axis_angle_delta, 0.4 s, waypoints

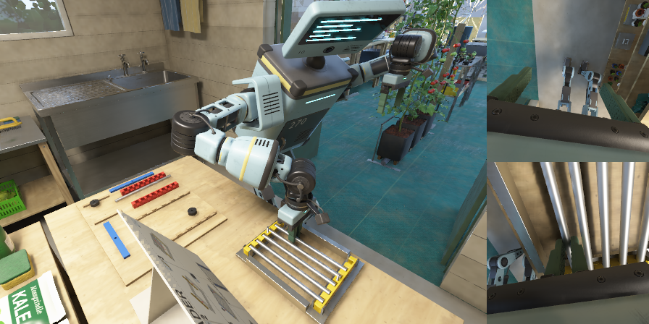R 439 -392 36, -1 0 -100, 16 -99 0, 11. L 352 175 275, 0 0 -100, 0 -100 0, 110. Base. Camera 782 -807 597, -70 50 -51, 59 81 -2

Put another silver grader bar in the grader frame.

right position: 0.0 0.0 -0.1; rotation: 0.86 -0.51 0.00 0.5; gripper: 2.6
left position: 0.0 0.0 0.0
base: 0.0 0.0 0.0
